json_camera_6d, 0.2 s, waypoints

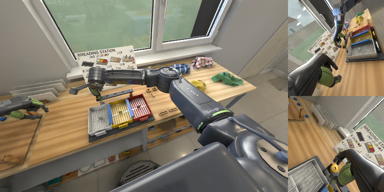R -279 1 585, -1 66 75, -71 -54 46, 41, tips 15 18 124, 24 75 125, 7 75 125, -10 39 64, -22 39 59. L -475 81 446, 13 49 86, -55 76 -34, 9, tips 15 -30 125, 16 -64 125, 6 -43 74, -10 -40 66, -21 -39 60. Base. Camera 1369, 0 -66 -75
{"right": {"position": [-0.279, 0.001, 0.585], "rotation": [-0.704, 0.530, -0.472, -0.710, -0.535, 0.458], "gripper": 0.041, "thumb": [0.015, 0.018, 0.124], "index": [0.024, 0.075, 0.125], "middle": [0.007, 0.075, 0.125], "ring": [-0.010, 0.039, 0.064], "little": [-0.022, 0.039, 0.059]}, "left": {"position": [-0.475, 0.081, 0.446], "rotation": [0.824, 0.428, -0.371, -0.550, 0.760, -0.345], "gripper": 0.009, "thumb": [0.015, -0.030, 0.125], "index": [0.016, -0.064, 0.125], "middle": [0.006, -0.043, 0.074], "ring": [-0.010, -0.040, 0.066], "little": [-0.021, -0.039, 0.060]}, "base": [0.000, 0.000, 0.000]}

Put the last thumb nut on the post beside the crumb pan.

{"right": {"position": [-0.271, -0.020, 0.565], "rotation": [-0.698, 0.535, -0.476, -0.716, -0.529, 0.455], "gripper": 0.042, "thumb": [0.016, 0.018, 0.124], "index": [0.024, 0.075, 0.125], "middle": [0.006, 0.075, 0.125], "ring": [-0.010, 0.040, 0.065], "little": [-0.021, 0.039, 0.059]}, "left": {"position": [-0.475, 0.081, 0.446], "rotation": [0.824, 0.428, -0.371, -0.550, 0.760, -0.345], "gripper": 0.009, "thumb": [0.015, -0.030, 0.125], "index": [0.016, -0.064, 0.125], "middle": [0.006, -0.044, 0.074], "ring": [-0.010, -0.040, 0.066], "little": [-0.021, -0.039, 0.060]}, "base": [0.000, 0.000, 0.000]}
